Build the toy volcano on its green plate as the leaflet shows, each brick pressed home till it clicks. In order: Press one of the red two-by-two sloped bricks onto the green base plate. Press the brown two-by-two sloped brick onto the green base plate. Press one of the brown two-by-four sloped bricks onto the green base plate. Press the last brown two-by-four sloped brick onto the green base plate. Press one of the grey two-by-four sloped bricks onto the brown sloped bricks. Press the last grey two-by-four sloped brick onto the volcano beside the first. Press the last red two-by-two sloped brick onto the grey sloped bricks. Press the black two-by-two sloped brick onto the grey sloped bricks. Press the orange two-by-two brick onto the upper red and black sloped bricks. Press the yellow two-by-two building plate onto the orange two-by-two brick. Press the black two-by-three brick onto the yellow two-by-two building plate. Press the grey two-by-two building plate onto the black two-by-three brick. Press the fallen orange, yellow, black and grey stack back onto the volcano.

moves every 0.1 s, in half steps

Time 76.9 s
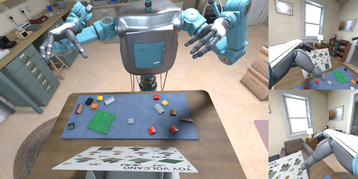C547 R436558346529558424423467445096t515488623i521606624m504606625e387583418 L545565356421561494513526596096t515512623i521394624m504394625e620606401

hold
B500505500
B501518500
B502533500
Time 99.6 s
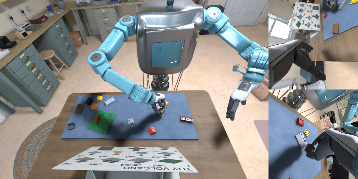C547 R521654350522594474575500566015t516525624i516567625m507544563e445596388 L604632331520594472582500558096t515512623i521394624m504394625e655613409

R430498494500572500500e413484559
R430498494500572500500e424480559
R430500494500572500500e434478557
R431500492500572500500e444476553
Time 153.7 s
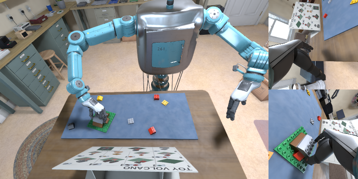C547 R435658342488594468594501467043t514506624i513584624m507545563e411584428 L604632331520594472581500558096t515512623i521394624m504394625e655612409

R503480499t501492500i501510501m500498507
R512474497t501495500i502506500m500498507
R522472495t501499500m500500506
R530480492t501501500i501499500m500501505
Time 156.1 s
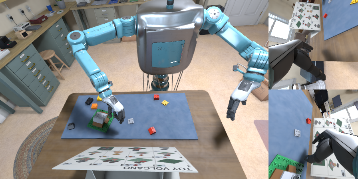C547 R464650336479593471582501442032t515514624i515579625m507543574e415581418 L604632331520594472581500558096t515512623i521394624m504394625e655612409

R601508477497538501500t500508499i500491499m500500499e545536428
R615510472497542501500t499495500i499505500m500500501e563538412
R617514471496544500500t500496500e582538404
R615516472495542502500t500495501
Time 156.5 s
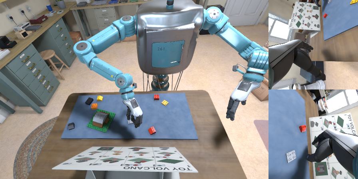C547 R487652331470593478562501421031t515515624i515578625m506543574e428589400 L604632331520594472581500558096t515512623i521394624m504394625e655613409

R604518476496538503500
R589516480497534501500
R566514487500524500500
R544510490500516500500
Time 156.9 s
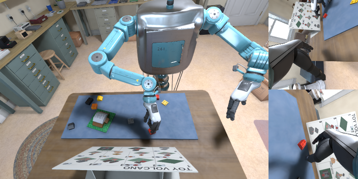C547 R505655327465592484542500409034t515513625i515580625m506543574e448596387 L604632331520594472581500558096t515512623i521394624m504394625e655613409

R520504494
hold
hold
R500504500t500502500i500499501
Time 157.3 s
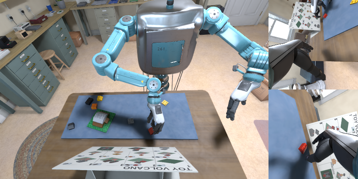C547 R509656326464592486538500407034t515513625i515580625m506543574e451597385 L604632331520594472582500558096t515512623i521394624m504394625e655613409

R501514498500502500500t500507500i500495501
R502526496500504500500i500495500e512508497
R502534496499504502500t500505500i500494500e512510497
R501534498t500504500i500493500
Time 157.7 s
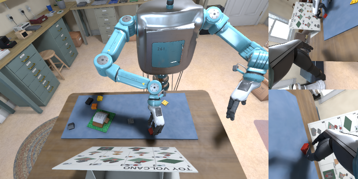C547 R509660325463592486536500407025t515519625i515575626m506543574e453598385 L604632331520594472581500558096t515512623i521394624m504394625e655613409

R500528500t500504500i500494500
R500516500t500504500i500493500
R500508500t500505500i500493500
Rt499505500i500493500
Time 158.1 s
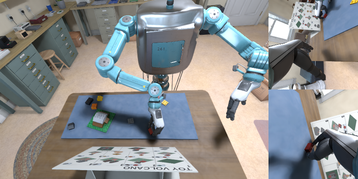C547 R509665325463592486536500407017t515524625i515568626m506543574e454600385 L604632331520594472582500558096t515512623i521394624m504394625e655613409

Rt500502499i501497499
Rt500506498i501492498m500500499
Rt501511497i502488496m500500497
R500500500t501514497i502486496
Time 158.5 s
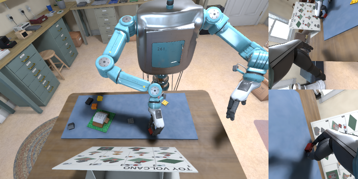C547 R509665325463592486536500407016t515524624i515566626m506544573e454601385 L604632331520594472581500558096t515512623i521394624m504394625e655613409

R500496500m500500497
R500488500m500500497
R500478500t502514497m500500497
R500472500m500500497
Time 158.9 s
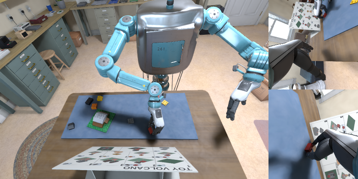C547 R509663325463592486535500406015t515524624i515566625m507544570e453599385 L604632331520594472582500558096t515512623i521394624m504394625e655613409

R500468500
R496468500t501514497m500500497
R492474503
R490480502m500500497
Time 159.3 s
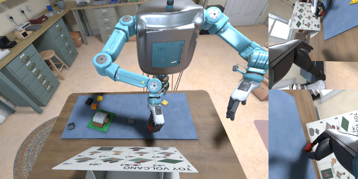C547 R508657325463592486536500407015t516524624i515566625m507544567e451597385 L604632331520594472582500558096t515512623i521394624m504394625e655613409

hold
R497498501m500501498
R499500502
hold
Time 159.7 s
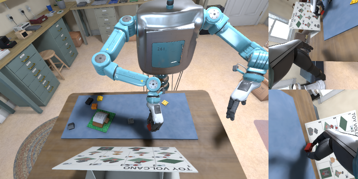C547 R507655326463592486536500407016t516524624i515566625m507545564e451596385 L604632331520594472582500558096t515512623i521394624m504394625e655613409

R497500501500502500500
R480500504500506500500
R460498510500512500500
R434494518501518498500e457488522
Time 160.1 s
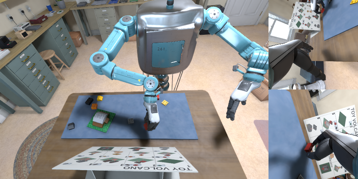C547 R503654327462592488531500405016t516524624i515566625m507545564e448596387 L604632331520594472582500558096t515512623i521394624m504394625e655613409

R416490525500522500500e444484531
R401484527500526500500e438484539
R392482529500530500500e434486547
R387480529500530500500e437482550
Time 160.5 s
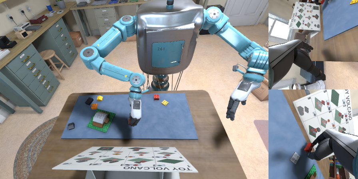C547 R483651333462592495513500401016t516524624i515566625m507545564e435593395 L604632331520594472582500558096t515512623i521394624m504394625e655613409

R388480532502530501500
R389480530502530501500
R389484530500530500500
R387492529500530500500
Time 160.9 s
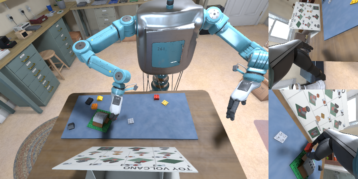C547 R456647341462592504488500401016t516524624i515566625m507545564e422589407 L604632331520594472582500558096t515512623i521394624m504394625e655613409

R389498530500530500500
R403508528501526503500e472488546
R419514522501522503500e478490538
R442514515500516500500e488498525
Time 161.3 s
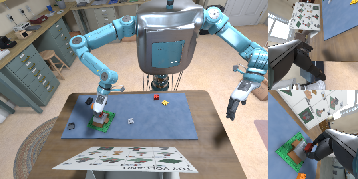C547 R436649346463592512470500405016t516524624i515566625m507545564e415587418 L604632331520594472582500558096t515512623i521394624m504394625e655613409

R462514511500510500500e492500516
R482508505
R493502501500502500500
hold
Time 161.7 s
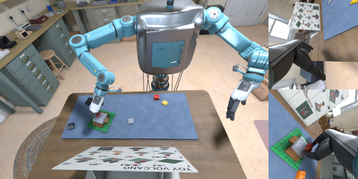C547 R432650347463592513467500406016t516524624i515566625m507545564e414587421 L604632331520594472582500558096t515512623i521394624m504394625e655613409

R500500500
hold
R498506499
R494508499
R494510499
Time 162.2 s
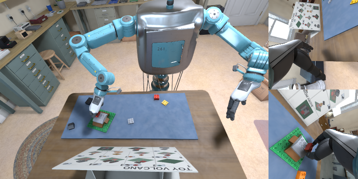C547 R432651347463592513467500406016t516524624i515566625m507545564e414587421 L604632331520594472582500558096t515512623i521394624m504394625e655613409

R498510499
R502506496
R503504495
R504502497
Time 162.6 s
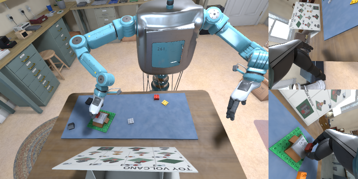C547 R432652347463592513467500406016t515524624i515566625m507545564e415588420 L604632331520594472582500558096t515512623i521394624m504394625e655613409

R504502500
R505502503
R502502505
R499500506
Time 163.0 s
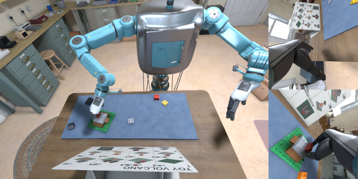C547 R432653347463592513467500406016t515525624i515566625m507545564e415588420 L604632331520594472582500558096t515512623i521394624m504394625e655613409

R496500503
hold
R497500496
R499502497
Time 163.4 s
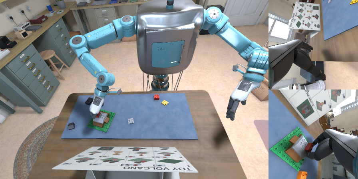C547 R432653347463592513467500406016t516524624i515566625m507545564e414588421 L604632331520594472582500558096t515512623i521394624m504394625e655613409

R501504498
hold
hold
R500504500t503518495i502483495
R500508500t505530489i505472489
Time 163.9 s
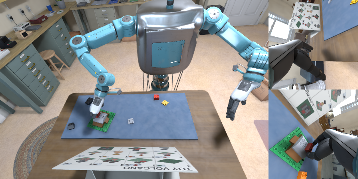C547 R432653347463592513467500406016t515525624i515566625m507545564e415588420 L604632331520594472582500558096t515512623i521394624m504394625e655613409

R500512500t506540483i507463482
R500514500t506540482i508463481
R501518498503500499500t506540482i508462481
R499518497505500498500m500500499
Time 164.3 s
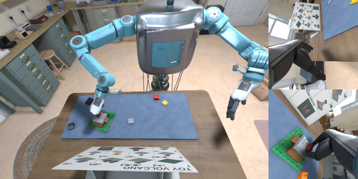C547 R432654347463592513467500406014t515526624i515565625m507545564e415588420 L604632331520594472582500558096t515512623i521394624m504394625e655613409

R499518497
Rt505540482i508462480
R500518500503500499500
hold
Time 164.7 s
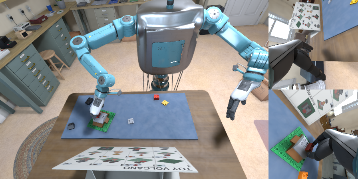C547 R432654347464592515466502406015t514525624i515564625m507545563e415588419 L604632331520594472582500558096t515512623i521394624m504394625e655613409

Rt504531489i506470488
R500512500498500499500t501511497i502489497
R499508502497500501500t500499500i500501500
R499504502497498501500i500501500
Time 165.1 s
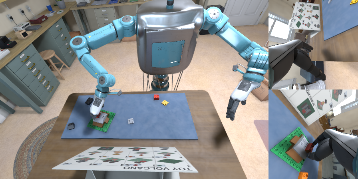C547 R432654347463592513466500406018t514523624i515566625m507545563e415588420 L604632331520594472581500558096t515512623i521394624m504394625e655613409

R499500502t500499500i500502500
R500496500t501499500i500502500
R498494499t501495500i500505500m500500502
R496486498501502498500t501490500i500511500m500499506
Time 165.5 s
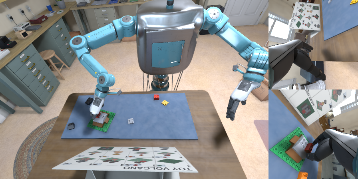C547 R432653347463592513467500406023t515520624i515570625m507545564e415588420 L604632331520594472582500558096t515512623i521394624m504394625e656613409

R490476498498506495500i500511500
R476472495494516489500t500495500m500500506
R458476491490528480500m499500506
R439488489485538471500
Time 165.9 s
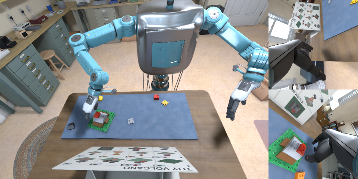C547 R426648346476596512453499412034t515513624i515580625m506544572e413586423 L604632331520594472582500558096t515512623i521394624m504394625e656613409

R426498488480546467500m500500503
R420506487474550466500
R418512486469552468500m500500501
R417520488467554471500
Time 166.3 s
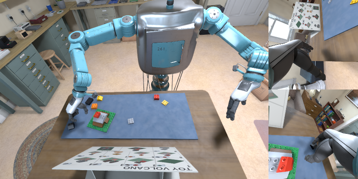C547 R410650342503600496423500436034t515513624i515580625m506544574e411585429 L604632331520594472582500558096t515512623i521394624m504394625e656613409

R419524489465554475500
R427524490465548479500
R439522494467540485500
R456518495476530491500
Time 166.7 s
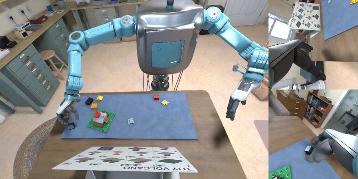C547 R395655339512595470407500464034t515513624i515580625m506544574e410586432 L604632331520594472582500558096t515512623i521394624m504394625e656613409

R470512497483522494500
R486506498490512498500
hold
hold
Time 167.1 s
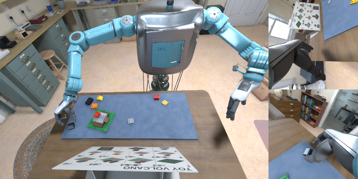C547 R393656339511593464404500472034t515513624i515580625m506544574e410587432 L604632331520594472582500558096t515512623i521394624m504394625e655613409

R500500500
R500502500t500503500i500497500
R497514496t500505500i500495500
R496528494t500505500e505504485
R498534495t500504500i500495500
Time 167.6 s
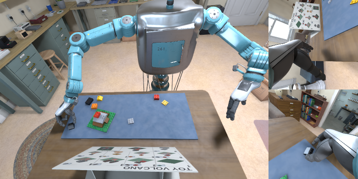C547 R392660338511593464404500471027t515517624i515576625m506544574e411588431 L604632331520594472582500558096t515512623i521394624m504394625e655613409

R500530496t500504500i500495500
R500526500t500504500i500495500
R500518500t500504500i500495500
R500510500t500504500i500495500
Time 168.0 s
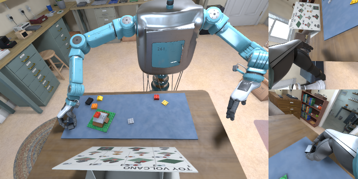C547 R392664338511593464404500471020t515522624i515570625m506544574e412590429 L604632331520594472582500558096t515512623i521394624m504394625e655613409

Rt500504500i500495500
Rt500504500i500495500
Rt500499500i500499500
Rt500504499i501495499m500500499
Rt501510498i502490497m500500497
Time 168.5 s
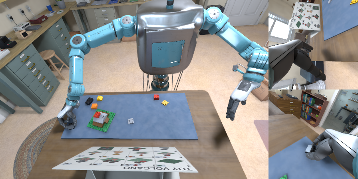C547 R392665338511593464404500471018t515523624i515567626m506544574e412590429 L604632331520594472582500558096t515512623i521394624m504394625e655613409

R500496500t501514497i502487496
R500488500m500500497
R500478500m500500497
R500472500m500500497
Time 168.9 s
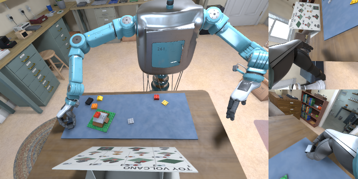C547 R392662338511593464404500471016t515524624i516566625m506544570e411589429 L604632331520594472582500558096t515512623i521394624m504394625e655613409

R500468500m500500497
R504468502t501513497m500500497
R508474502
R510482502m500500497
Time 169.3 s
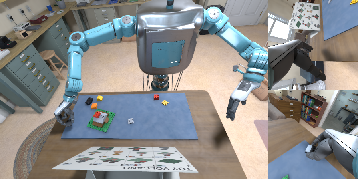C547 R393656338511593464404500471015t515524624i516566625m506544566e410587431 L604632331520594472582500558096t515512623i521394624m504394625e655613409

hold
hold
R500500500t502513497i501488497m500501498
hold
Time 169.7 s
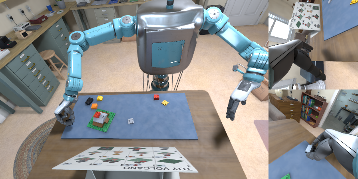C547 R394655338511593464404500471016t515524624i516566625m506544564e410586432 L604632331520594472582500558096t515512623i521394624m504394625e655613409

hold
hold
R517492501500490500500
R535482505500478500500
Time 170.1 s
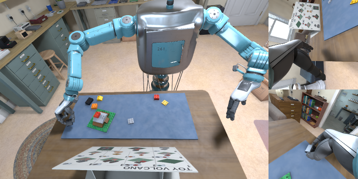C547 R395654338512593464405500469016t516525624i515566625m506545563e410586433 L604632331520594472582500558096t515512623i521394624m504394625e655613409

R554472507500466500500
R571466509500456500500
R585464511500448500500
R595464514500442500500
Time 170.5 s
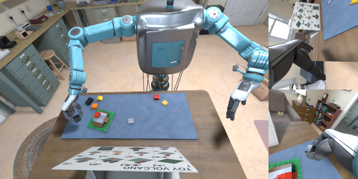C547 R407648340520593468416500446016t516525624i515566625m506545563e408583439 L604632331520594472582500558096t515512623i521394624m504394625e655613409

R600470513501438498500
R600480513501436498500
R590498511501444498500
R575512511501454498500
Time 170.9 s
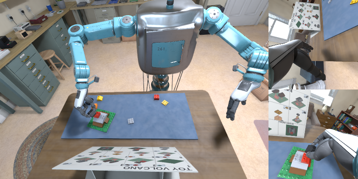C547 R431643344532593482452500412016t516525624i515566625m506545563e408581442 L604632331520594472582500558096t515512623i521394624m504394625e655613409

R554518507500468500500
R533518504500480500500
R516512503501490498500
hold
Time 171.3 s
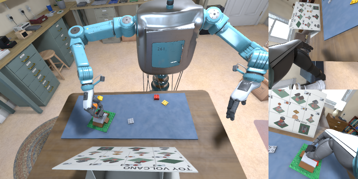C547 R439646345535593488468500405016t516525624i515566625m506545563e408582441 L604632331520594472582500558096t515512623i521394624m504394625e655613409

R500500500
hold
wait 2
R500508500t500513497
R500516500
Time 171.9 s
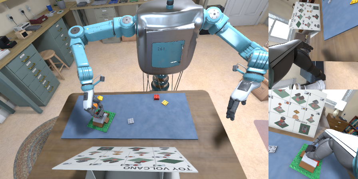C547 R439647345536593488468500405016t516525624i515566625m506545563e408582441 L604632331520594472582500558096t515512623i521394624m504394625e655613409

R500524500
R500526500
R499520502
R496510503
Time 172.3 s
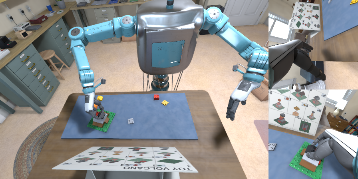C547 R439651345536593488468500405016t515525624i515566625m506545563e408583440 L604632331520594472582500558096t515512623i521394624m504394625e655613409

R496504503
R498504504
R499504502
R498502499
